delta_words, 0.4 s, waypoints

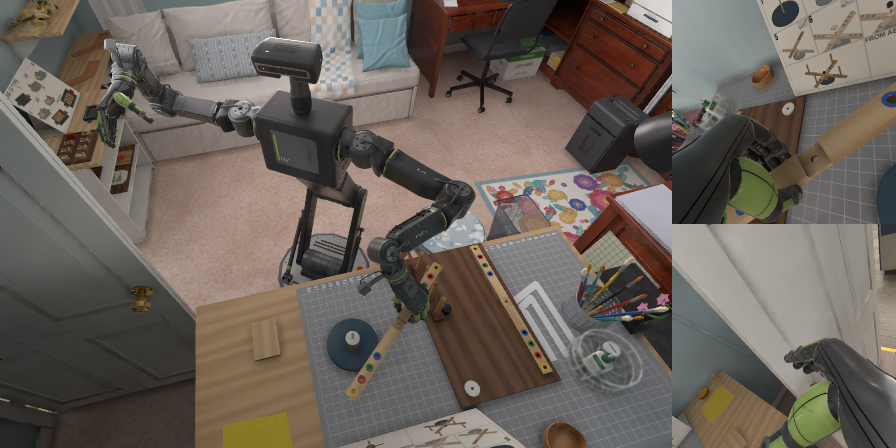R -573 584 768, 55 49 -68, -81 13 -57, 96, tips 15 -12 123, 21 106 124, 4 106 125, -13 107 122, -28 104 102. L 166 934 388, 1 100 -1, -74 1 67, 24, tips 16 -26 124, 20 -65 126, 3 -65 125, -13 -64 122, -28 -61 110. Base. Camera 1970, -2 80 60, 100 3 0

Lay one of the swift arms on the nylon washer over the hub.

R away 1 tipaway 0 L left 74 down 23 near 32 cw 12 close 15t500468488i500520493m501509497r500504499l500500500 B500500500
